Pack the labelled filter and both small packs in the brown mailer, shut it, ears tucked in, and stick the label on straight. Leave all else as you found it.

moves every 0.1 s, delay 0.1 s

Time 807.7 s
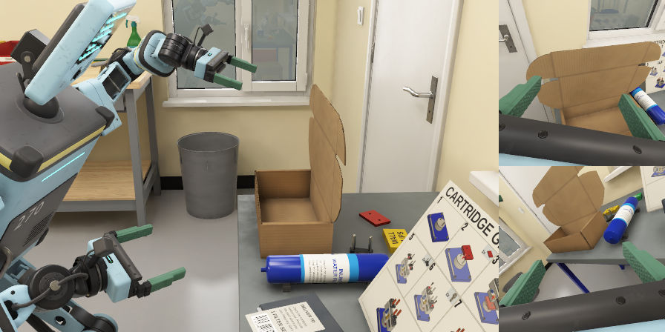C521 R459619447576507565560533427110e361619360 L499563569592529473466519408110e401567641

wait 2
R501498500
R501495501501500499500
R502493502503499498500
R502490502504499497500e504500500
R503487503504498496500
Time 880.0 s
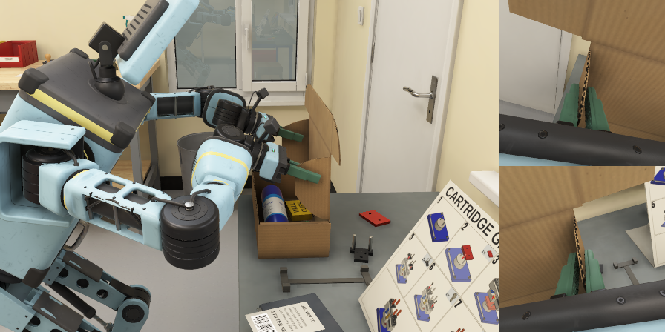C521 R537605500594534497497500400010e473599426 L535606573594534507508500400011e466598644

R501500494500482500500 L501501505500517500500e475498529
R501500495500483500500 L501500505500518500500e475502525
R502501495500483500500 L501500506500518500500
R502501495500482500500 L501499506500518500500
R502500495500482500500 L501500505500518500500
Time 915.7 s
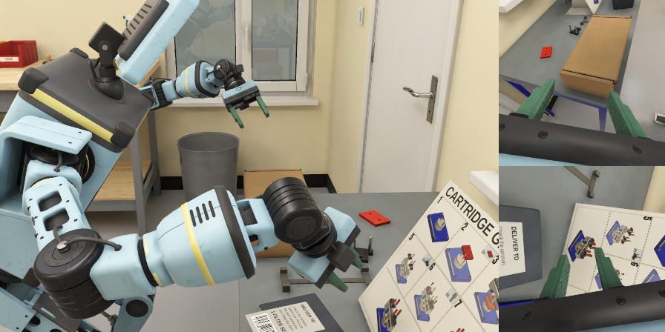C521 R540618423551577540560436547036e439597395 L504602602539553425409533476074e417599676

B499512483
B498519473
B498525465
B497529459
B497532454
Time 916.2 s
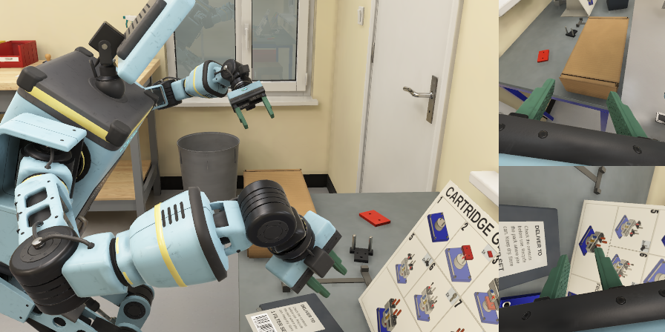C521 R529618418554577535565436541036e422597400 L509602599532553421407533485074e432599682

B497533452
B498533452
L501500500 B498532454
B498529458
B498525464
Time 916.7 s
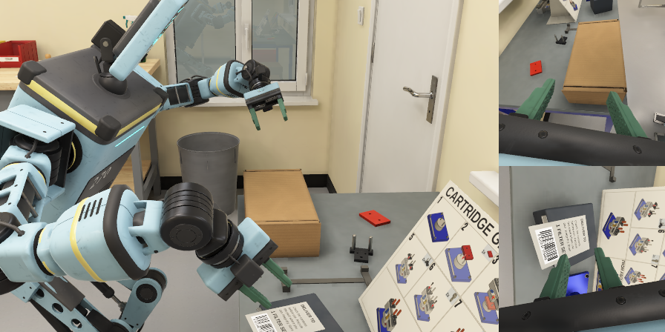C521 R505618411560577524571436529036e397597412 L518602593517553417406533502074e457599688

B498519471
B498513481
B499506491
hold
hold
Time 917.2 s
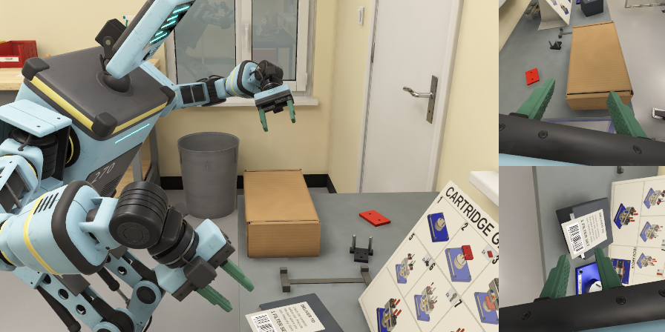C521 R494617409561577520573436523036e389597418 L521602590510553416406533509074e466599689

hold
hold
R505507503
R510517505
R514524506
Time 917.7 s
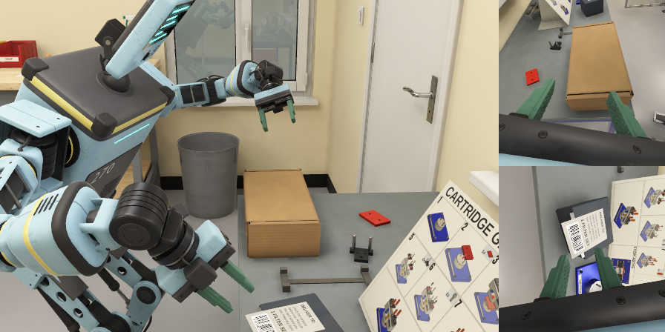C521 R495619409561577520573436523036e389597417 L521602590510553416406533509074e465599689

R514526506
R509525504
R505522502
R505516502
R508510503
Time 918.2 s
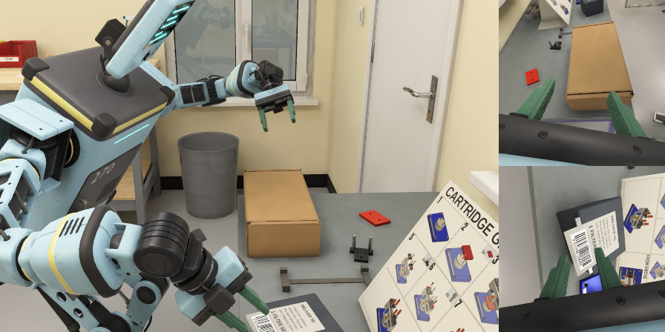C521 R501633412561577520573436523036e393603419 L521602590510553416406533509074e465599689

R510501503
R509494503
R505490502
R503490502
R502494501
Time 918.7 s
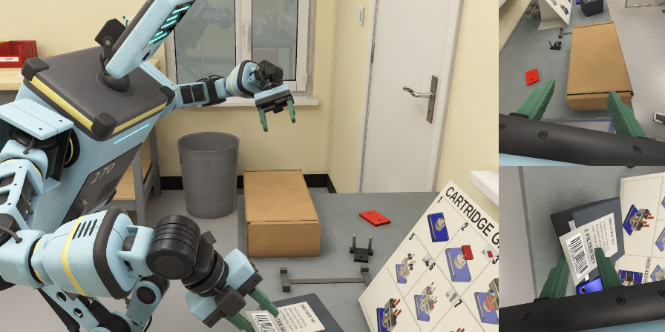C521 R504632413561577520573436523036e397603419 L521602590510553416406533509074e465599689

hold
hold
hold
hold
R500500500500500500464
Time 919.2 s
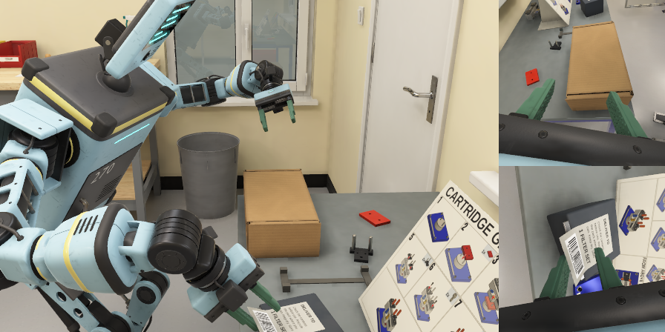C521 R505630413561577520573436523036e397602419 L521602590510553416406533509074e465599689

hold
hold
hold
hold
hold
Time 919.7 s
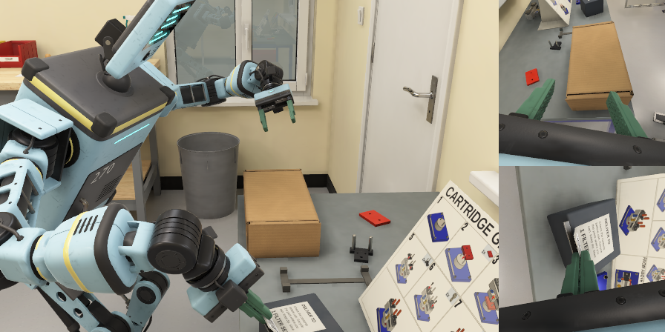C521 R505630413561577520573436523000e397602419 L521602590510553416406533509074e465599689

hold
hold
R501489501 L501502492501498502460
R503478501 L502506483502496505460
R504472501 L502509475504494508460
R504470501 L502511468505491511473
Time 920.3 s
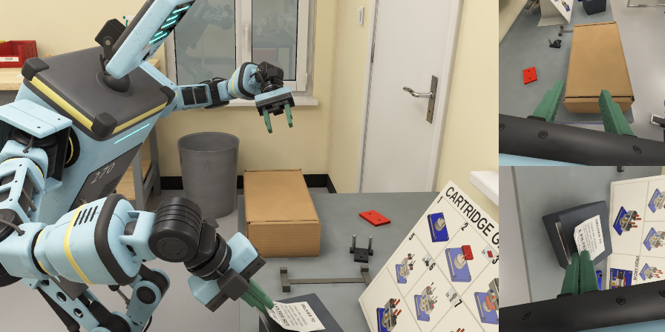C521 R506622414561576520573436523000e400600420 L522605583511557418404526505036e471602684

R504469503 L502513463505490512500
R504471508 L503513462505490512500
R504480524500502498500 L503512464505490511500
R504491542500505497500 L503512467505491510500
R503498551500506497500e493500498 L502509474504493508500
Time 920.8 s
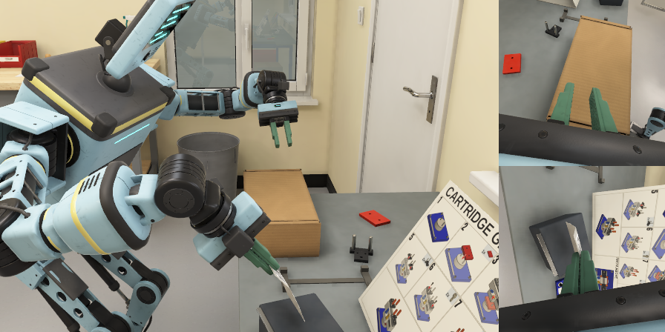C521 R508610421563575518572434522000e402596420 L523611565512566426401507490024e484606671

R503500552501505497500e497499499 L501506482502495506500
R503500553501504497500 L500503491501497503500
R503500555501504497500
R503499554501504498500
R503500554501504498500
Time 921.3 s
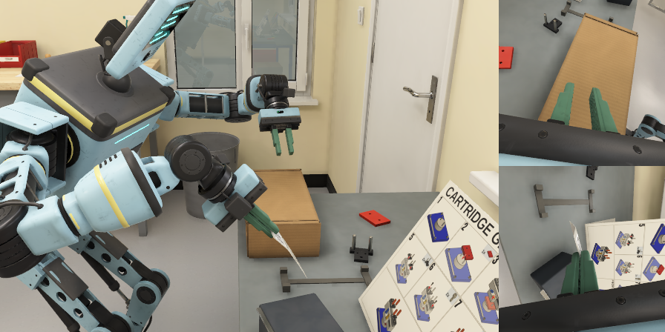C521 R510610450569572513570430514000e403597420 L523613558512569429401500484024e490607662

R503500554500504498500
R503500554500503498500
R503499553501503498500
R503500553501503498500
R503500554500503498500e535498520
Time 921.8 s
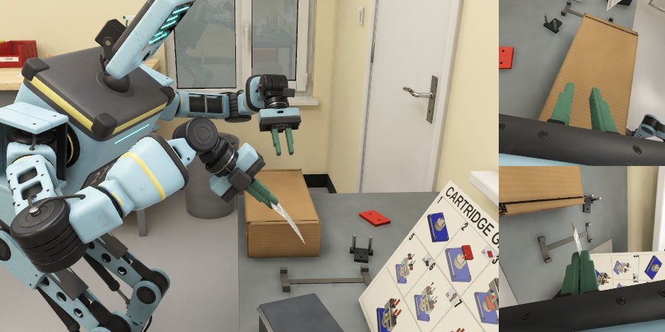C521 R512610483572568508568427508000e420599428 L523613558512569429401500484024e489607662

R503500554500503498500
R502499554500503498500
R502500554500503499500
R503500554500503499500
R503499553500503498500
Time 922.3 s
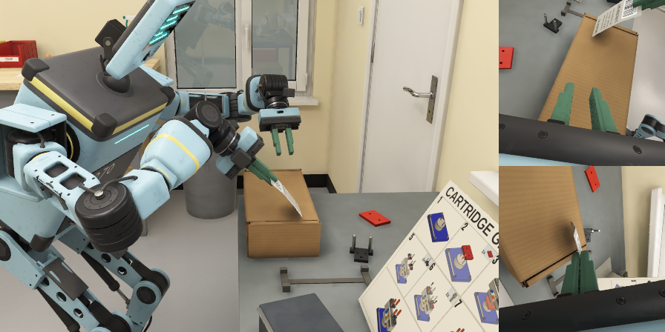C521 R514610512575566504566425504000e441598444 L523613558512569429401500484024e490607662

R502500552500502498500
R502500549500502498500
R502500539
R501500527500501499500
R501500514 L500500499
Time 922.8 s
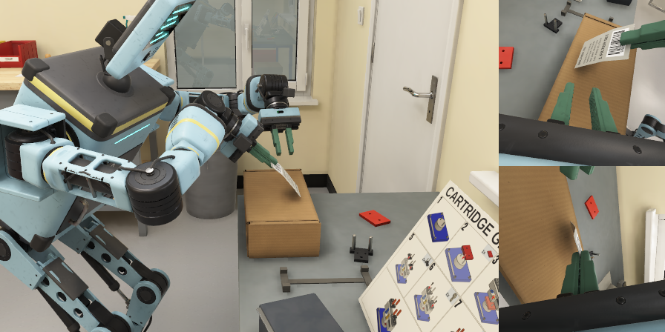C521 R515610535576564501564424502000e453597461 L523613558512569429401500484024e490607662

R500500504
R500500500
hold
R500502500 L500500499
R499509500 L500503492
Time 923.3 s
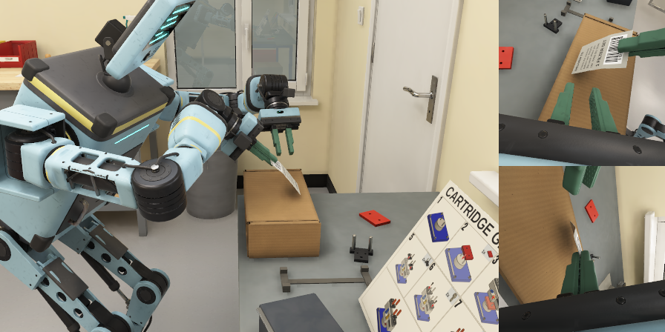C521 R515610537577564501564423502000e455596464 L523613558512569429401500484024e490607662

R498517499 L501505484
R494520499 L501506478
R489519499 L501507477
R487520500 L501508477
R489521500 L501509478e507502483
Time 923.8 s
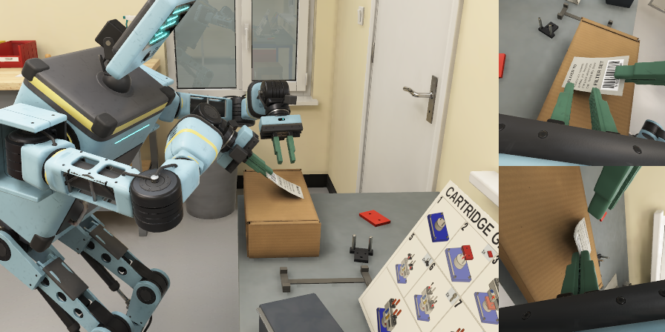C521 R511620537577564501564423502000e453602463 L523617547512569429401500484024e494610653

R493521500 L501514481e505502486
R496519500 L501518484e502507489
R498512500 L500520488
L500520492
R499501500500500501500 L500518495
